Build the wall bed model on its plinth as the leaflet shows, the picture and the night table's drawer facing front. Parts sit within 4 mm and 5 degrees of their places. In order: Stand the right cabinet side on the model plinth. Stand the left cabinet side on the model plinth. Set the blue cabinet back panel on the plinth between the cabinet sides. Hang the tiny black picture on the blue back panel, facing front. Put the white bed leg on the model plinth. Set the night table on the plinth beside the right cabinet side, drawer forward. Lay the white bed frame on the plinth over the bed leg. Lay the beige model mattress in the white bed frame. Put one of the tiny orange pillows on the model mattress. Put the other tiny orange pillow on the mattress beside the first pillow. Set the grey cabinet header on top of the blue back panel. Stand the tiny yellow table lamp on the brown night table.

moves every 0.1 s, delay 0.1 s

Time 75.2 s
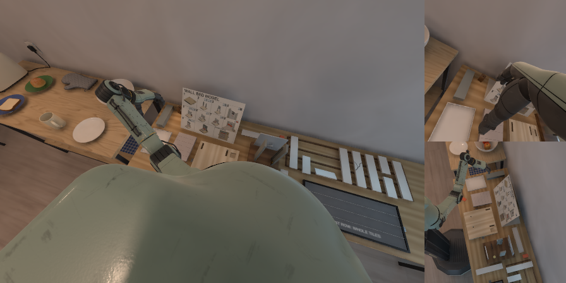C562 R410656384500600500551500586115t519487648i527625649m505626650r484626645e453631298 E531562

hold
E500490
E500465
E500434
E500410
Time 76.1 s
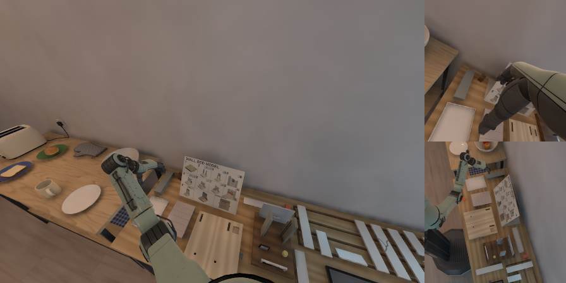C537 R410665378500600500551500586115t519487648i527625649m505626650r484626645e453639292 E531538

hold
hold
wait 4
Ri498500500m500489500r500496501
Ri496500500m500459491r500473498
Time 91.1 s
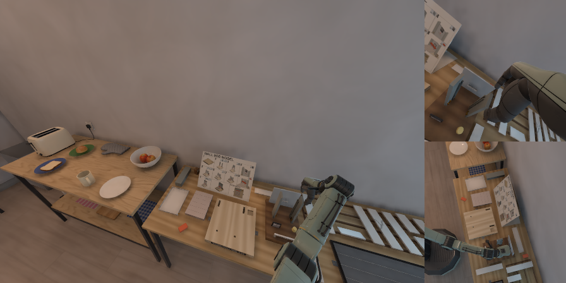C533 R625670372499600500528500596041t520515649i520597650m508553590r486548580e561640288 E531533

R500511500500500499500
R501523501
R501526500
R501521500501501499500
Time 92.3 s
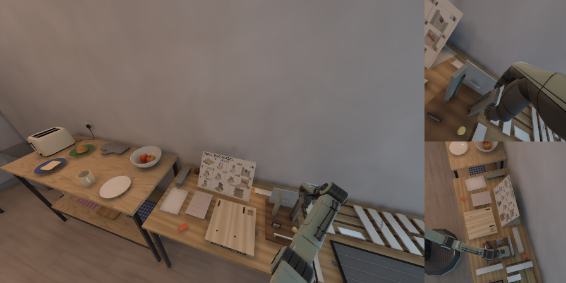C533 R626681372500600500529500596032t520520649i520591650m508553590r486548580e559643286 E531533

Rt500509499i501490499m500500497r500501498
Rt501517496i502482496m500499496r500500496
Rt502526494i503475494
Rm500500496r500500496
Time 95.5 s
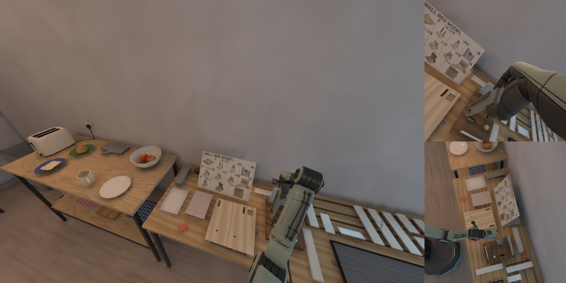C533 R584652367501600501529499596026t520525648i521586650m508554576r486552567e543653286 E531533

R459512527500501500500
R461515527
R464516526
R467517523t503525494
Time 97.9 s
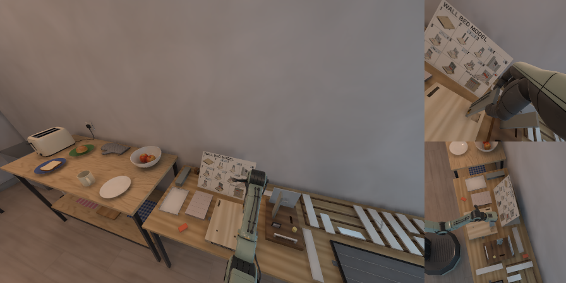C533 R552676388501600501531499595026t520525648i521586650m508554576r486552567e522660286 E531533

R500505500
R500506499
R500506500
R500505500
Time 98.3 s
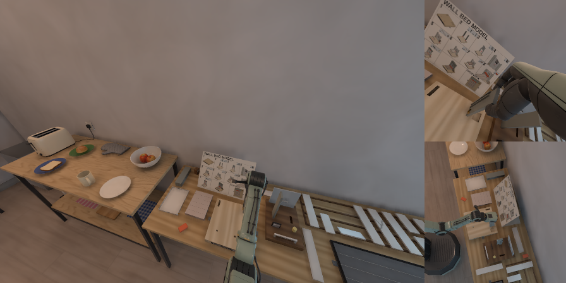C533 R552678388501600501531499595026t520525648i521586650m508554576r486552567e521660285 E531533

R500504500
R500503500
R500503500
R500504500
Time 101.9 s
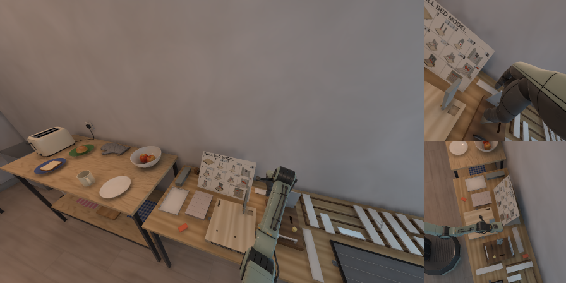C533 R581669384500600500530500596040t519515648i520597650m508552589r486548580e537653290 E531533

R535501492
R527501494500500500500
R519500496
R510500498
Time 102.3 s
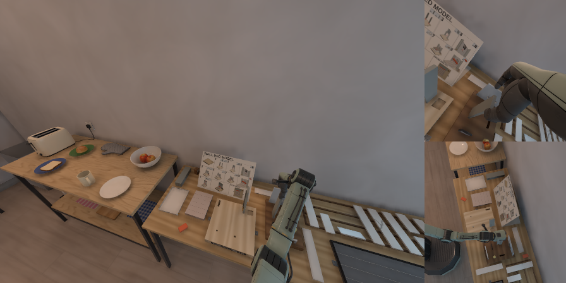C533 R596670381499600500529501596040t519515648i520597650m508552589r486548580e545649289 E531533

hold
hold
hold
R500511500
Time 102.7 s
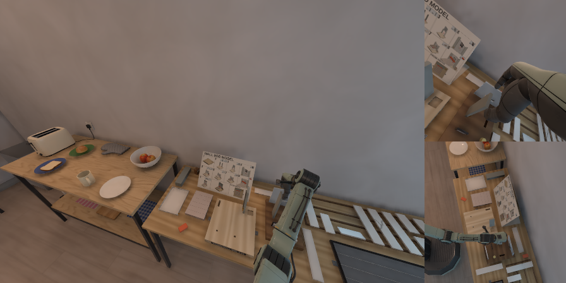C533 R599670380499600499529501596040t519515648i520597650m508552589r486548580e546649289 E531533

R500523500500500499500
R500526500
R500521500
R500512500
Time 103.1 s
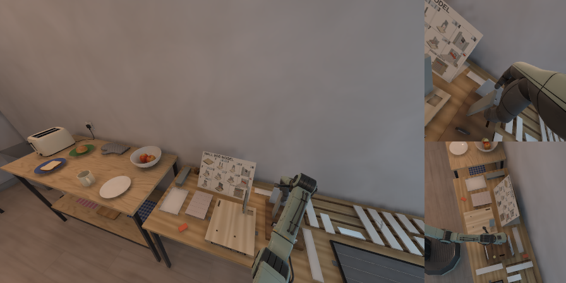C533 R599678380500600499529501596040t519515648i520597650m508552589r486548580e545651288 E531533

hold
hold
Rt500502500i500498500
Rt500505500i500495500
Rt500509500i500492500
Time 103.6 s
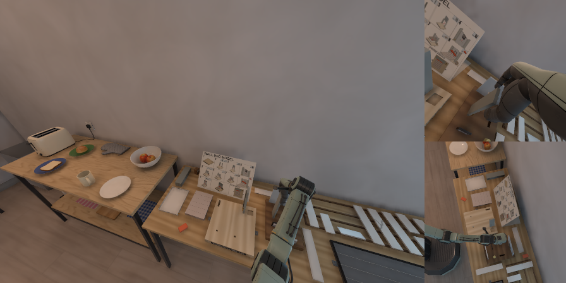C533 R599681380500600499529500596040t519515648i520596650m508552589r486548580e544652287 E531533

Rt500511500i500490500
Rt500502500i500497500
Rt501509499i501490499m500500498r500500498
Rt502517497i503481496m500500496r500500496
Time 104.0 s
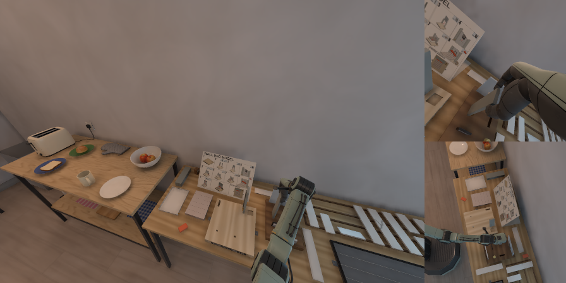C533 R599681380500600499529500596027t519524649i520588650m508552589r486548580e544652287 E531533

Rt502524495i503476494
Rm500500496r500500496
Rt502526494i503475494m500500496r500500497
R500499500m500500496r500500497
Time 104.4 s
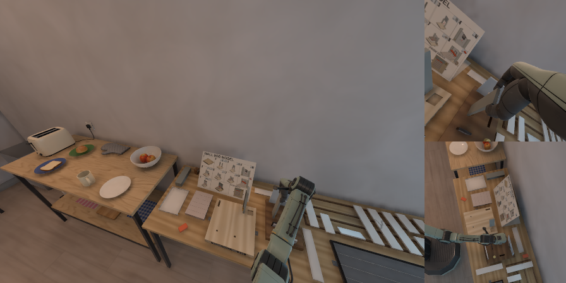C533 R599681380500600499529500596025t520525649i520586650m508552584r486548575e544652287 E531533

R500494500m500500496r500501497
R500489500i504475493m500500496r500501497
R500487500
R500486500m500501497r500501497
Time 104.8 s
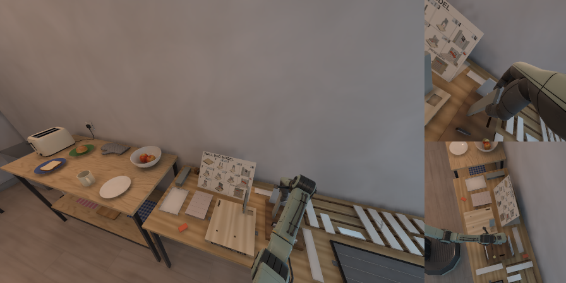C533 R599678380500600500530500596025t520525649i520586650m508552579r486549571e544651287 E531533

R500483500
R499481500
R500481500m500501499r500502499
R500483500
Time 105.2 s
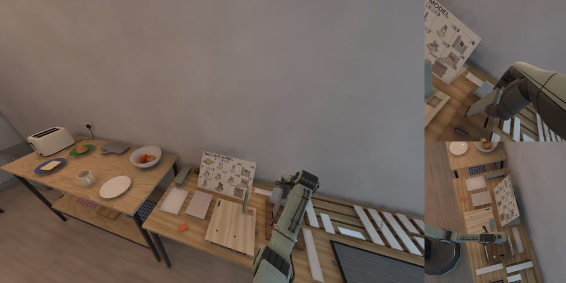C533 R599670380500600500529500596026t520525649i520586650m508553577r486550568e546649289 E531533

R500489500
hold
hold
R498499502
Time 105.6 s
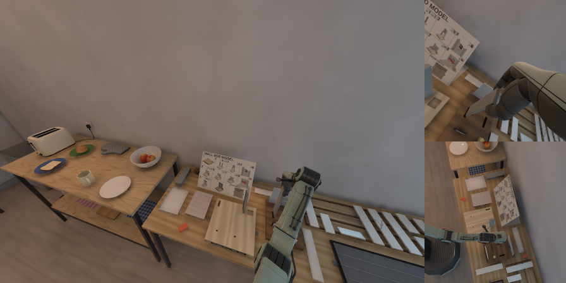C533 R599667380500600500530500596026t520525649i520586650m508554576r486552568e547648290 E531533

R495498504
R490497508
R485496512
R478494517
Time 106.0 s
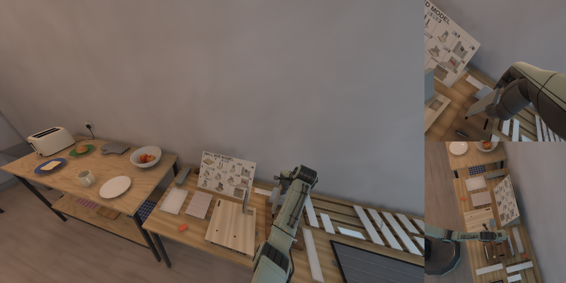C533 R596666383500600500529500596026t520525649i520586650m508554576r486552568e546648291 E531533

R472492522
R467490526
R463490527
R459491527500499500500
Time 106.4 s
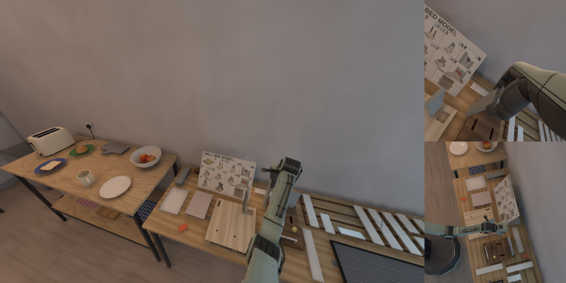C533 R585663391500600499530500596026t520525649i520586650m508554576r486552568e541646297 E531533

R456492526
R455493523
R453495518
R451497513
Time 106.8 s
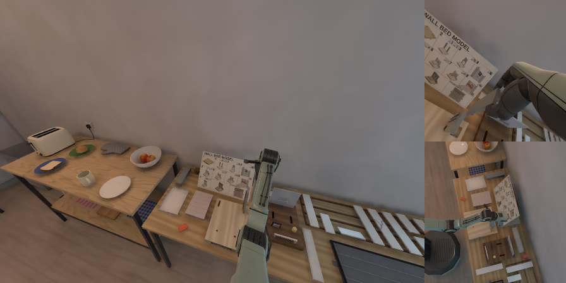C533 R566659403501600499529501596026t520525649i520586650m508554576r486552568e533644304 E531533

R450499508
R450502503
R450504499
R451506495500499501500
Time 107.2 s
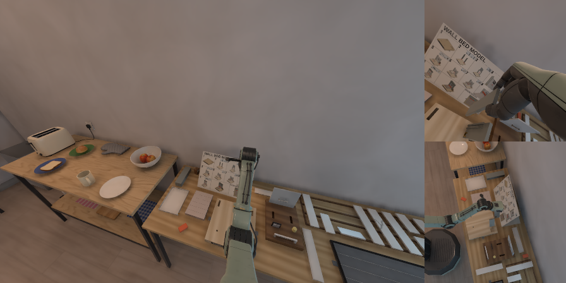C533 R541659407501600500529500596026t520525649i520586650m508554576r486552568e522646305 E531533

R453506493
R458507493
R462508493
R469511493t501527493r500500499
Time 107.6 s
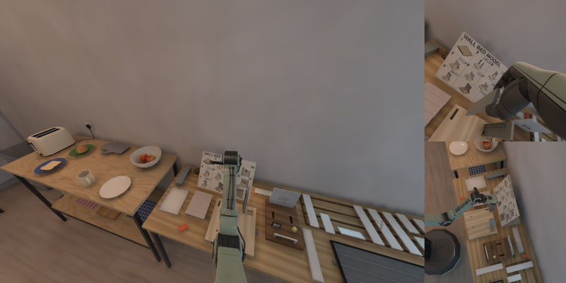C533 R521663404500600500528500596026t520525649i520586650m508554576r486552568e512650302 E531533

R476512495
R483513496
R488513498
R493513498
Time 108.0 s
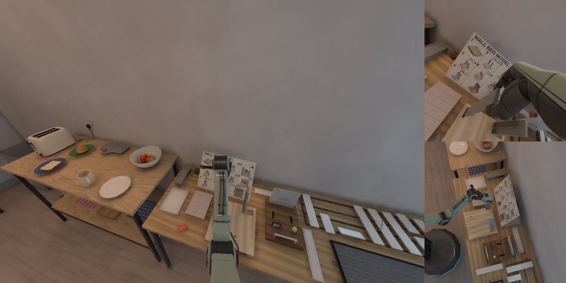C533 R511668402500600500528500596026t519525649i520586650m508554576r486552567e506654298 E531533

R497512499
R499506500
hold
hold
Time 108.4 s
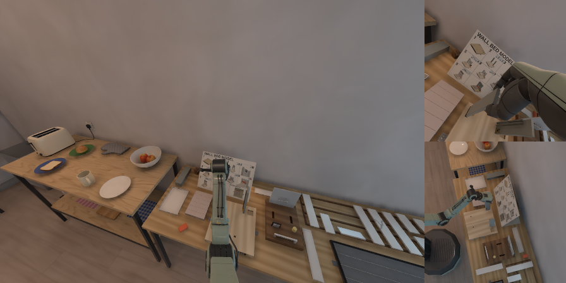C533 R510672401500600499528501596026t519525649i520586650m508554576r486552567e505655296 E531533

hold
R500500499
R501503499
R501505499
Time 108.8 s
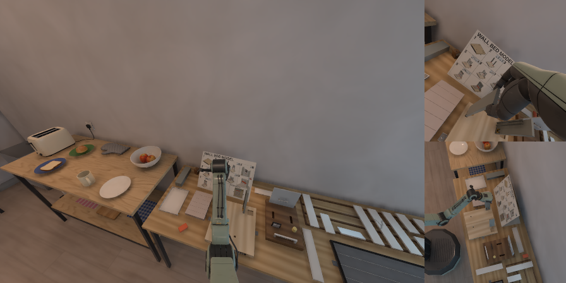C533 R510672401500600500528501596026t519525649i520586650m508554576r486552567e505655295 E531533

R501505499
R501504500
R501503500
R500503500
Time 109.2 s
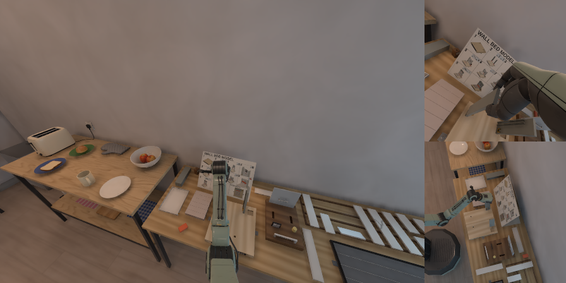C533 R510675401500600499528501596026t519525649i520586650m508554576r486552567e505656295 E531533

R500504500t503526494
R500505499
hold
R500506500
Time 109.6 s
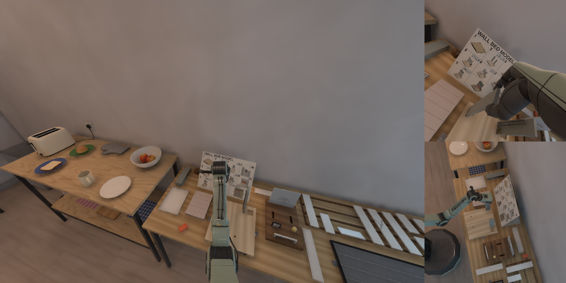C533 R510675402500600500528500596026t519525649i520586650m508554576r486552567e505656295 E531533

R500507500
R500507499
hold
R500508499
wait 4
R501509500
hold
R500508499
hold
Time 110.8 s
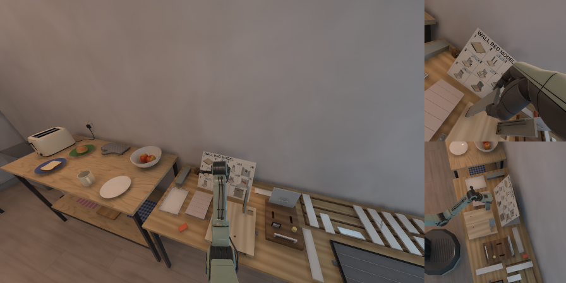C533 R511675402500600500528500596026t519525649i520586650m508554576r486552567e506656295 E531533

hold
R500503499
R500498499
R500494500
R500491500
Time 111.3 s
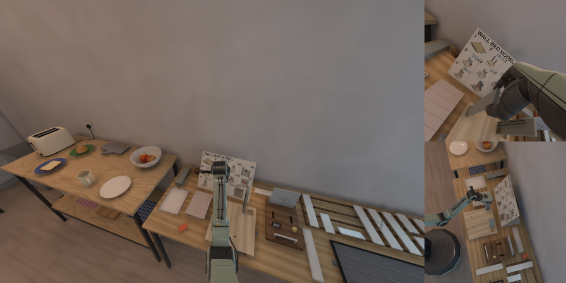C533 R510675401500600500528500596026t519525649i520586650m508554576r486552567e505656295 E531533

R500492500
hold
hold
hold
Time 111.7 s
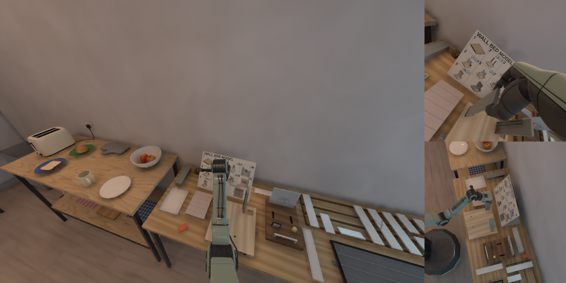C533 R510672401500600500528500596026t519525649i520586650m508554576r486552567e505655296 E531533

hold
R500503499
R500506499
R500508500
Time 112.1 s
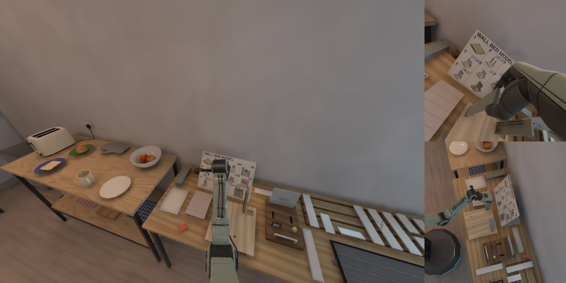C533 R510673401500600499528501596026t519525649i520586650m508554576r486552567e505656295 E531533

R499507501
R499505500
R500505499
hold
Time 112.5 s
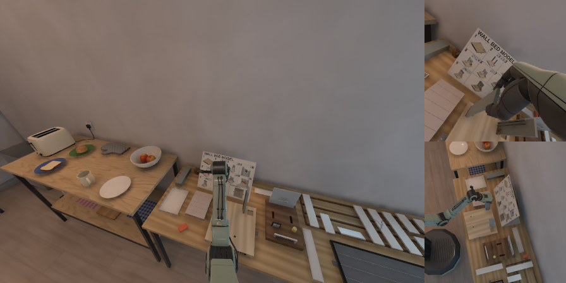C533 R510675401500600500528500596026t519525649i520586650m508554576r486552567e505656295 E531533

R500506500
hold
R500507499
hold
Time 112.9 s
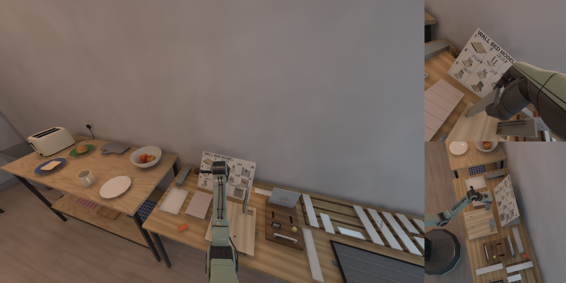C533 R510675402500600500528500596026t519525649i520586650m508554576r486552567e505656295 E531533

R500507499
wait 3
R500508499
hold
hold
R500507499
hold
hold
R500502499
R500497499
R500493500
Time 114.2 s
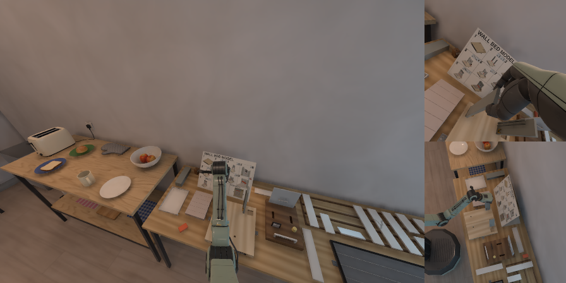C533 R510675402500600500528500596026t519525649i520586650m508554576r486552567e505656295 E531533

R500490500t503527493i503476494
R500492499
hold
hold
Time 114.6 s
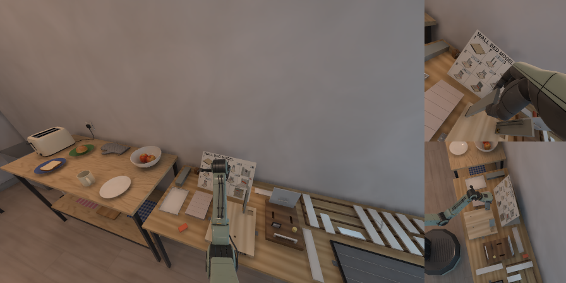C533 R510672401500600500528501596026t519525649i519586650m508554576r486552567e505655295 E531533

hold
R500502501t503525494
R500505501
R500506501
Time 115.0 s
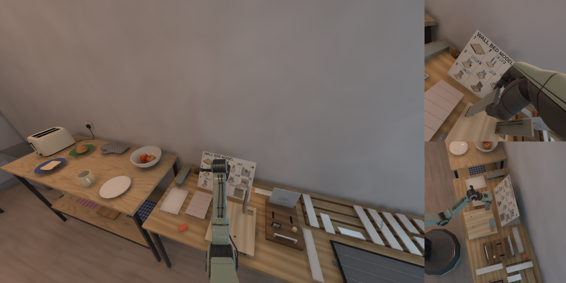C533 R510672401500600499528501596026t520525649i519586650m508554576r486552567e505655295 E531533

R499507501
R499506501
R500505500
R500504499
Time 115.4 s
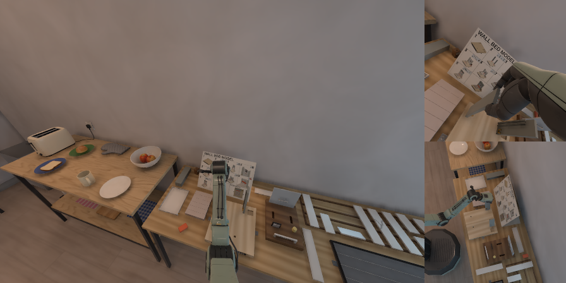C533 R510675402500600499528501596026t520525649i519586650m508554576r486552567e505656295 E531533

R500503499
R500502500
R500503500
R500503500
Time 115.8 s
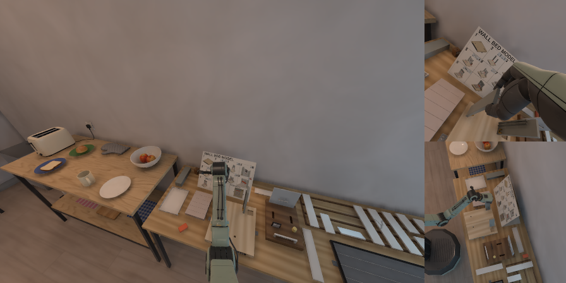C533 R510677402500600500528500596026t520525649i519586650m508554576r486552567e505656294 E531533

R500502500
R500502500
R500503500
R500503500
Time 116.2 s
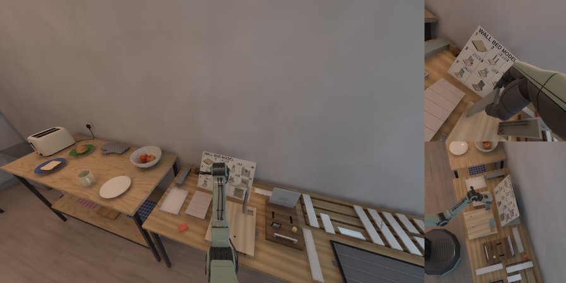C533 R510678402500600500528500596026t520525649i519586650m508554576r486552567e505657294 E531533

R500503499t501525494
R500504499
R500504500
R500503500
